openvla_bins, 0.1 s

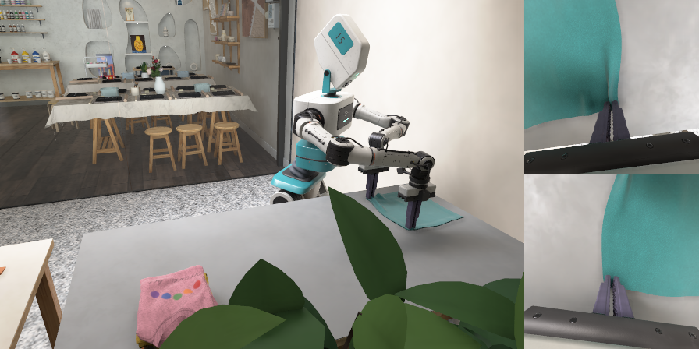R 566 192 1316, 0 92 39, 95 -12 29, 7. L 486 94 1552, 0 92 38, -95 12 -30, 6. Base. Camera 1478, 0 -92 -38

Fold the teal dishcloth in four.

129 124 127 128 128 128 9 129 124 127 127 128 129 14 128 128 128
